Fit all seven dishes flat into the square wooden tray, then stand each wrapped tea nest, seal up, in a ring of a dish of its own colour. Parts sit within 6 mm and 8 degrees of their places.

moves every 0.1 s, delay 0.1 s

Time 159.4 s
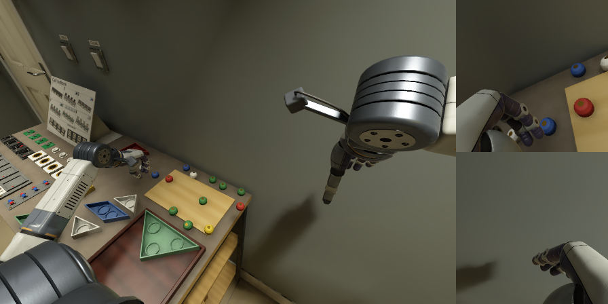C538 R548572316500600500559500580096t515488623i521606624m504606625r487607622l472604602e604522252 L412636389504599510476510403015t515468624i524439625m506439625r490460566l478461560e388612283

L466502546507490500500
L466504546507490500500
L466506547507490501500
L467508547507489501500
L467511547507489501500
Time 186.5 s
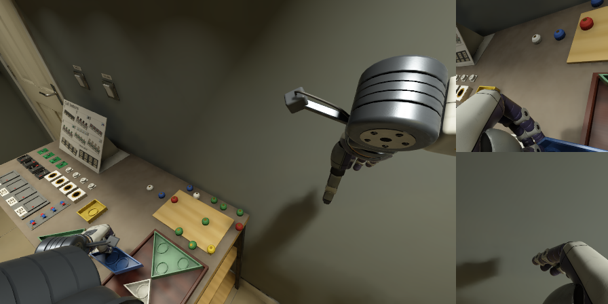C538 R548572316500600500559500580096t515488623i521606624m504606625r487607622l472604602e604522252 L399668328502600499521499402000t516459624i523446625m507448625r490458556l478458551e406621224

L522504453499500498500
L519505458e514474461
L515505466e503471469
L509504478499500499500e497477481
L505503490e497489492
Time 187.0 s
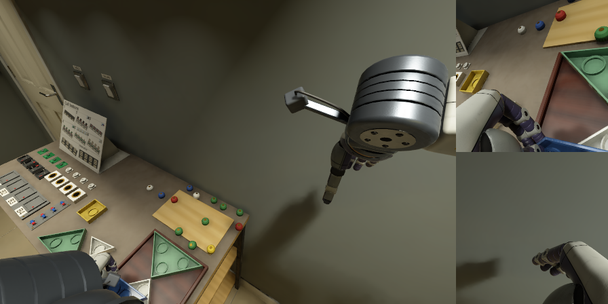C538 R548572316500600500559500580096t515488623i521606624m504606625r487607622l472604602e604522252 L408670307504600499521498402000t516459624i523446625m507448625r490458556l478458551e414610204

L501501498500500499500
hold
hold
Lt503459474i496520490r500499500l502503503
hold
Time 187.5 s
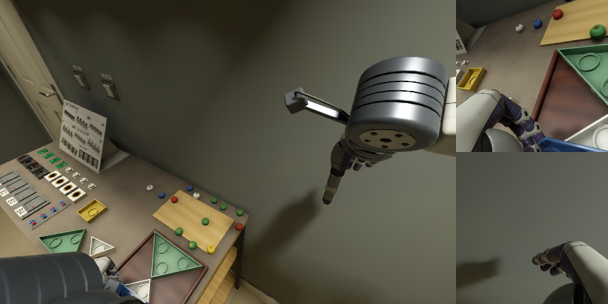C538 R548572316500600500559500580096t515488623i521606624m504606625r487607622l472604602e604522252 L408671306505600499521498402000t516459624i523446625m507448625r490458556l478458551e414607201

Li496520490l502503503
hold
hold
hold
hold
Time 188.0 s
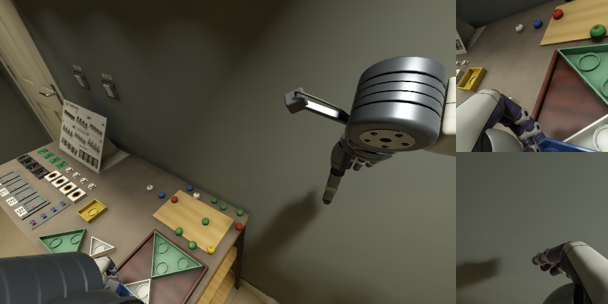C538 R548572316500600500559500580096t515488623i521606624m504606625r487607622l472604602e604522252 L408671306505600499521498402000t515459624i524447625m507447625r490457556l480462554e414607201

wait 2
L498503501498503501500
L495506501498505502500
L495507501498504502500
L498505500
L500505500
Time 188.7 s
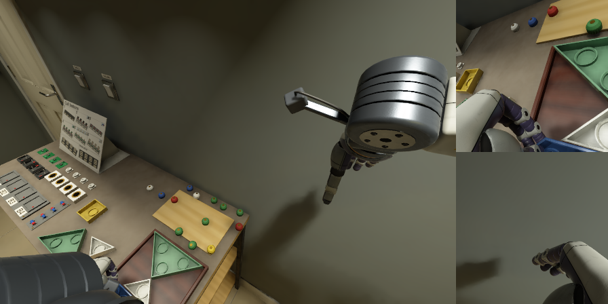C538 R548572316500600500559500580096t515488623i521606624m504606625r487607622l472604602e604522252 L407673306503600496516496401000t515459624i524447625m507447625r490457556l480462554e411607203

L501506500
L504506500
L506506500
L505508499
L502510499
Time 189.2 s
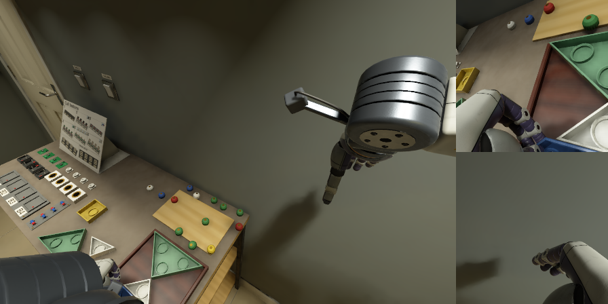C538 R548572316500600500559500580096t515488623i521606624m504606625r487607622l472604602e604522252 L408676306502600496516496401000t515459624i524447625m507447625r490457556l480462554e412609203

L499509499
L498507500
L498504500
hold
hold
